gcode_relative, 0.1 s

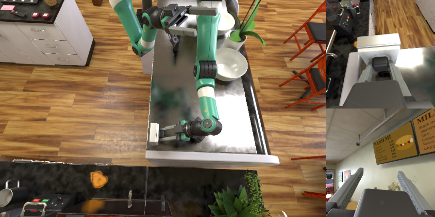R 267 179 1688, 53 73 44, 84 -52 -16, 80. L 505 123 1276, 13 -73 -68, -98 -17 -1, 35. Base. Camera 661 138 1967, -38 -5 -92, -20 98 3

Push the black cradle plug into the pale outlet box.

T2 G91 G1 X0.0 Y-3.4 Z1.1 A0.5 B0.2 C0.0 S0.3
M100 (base) -0.1 0.2 0.1
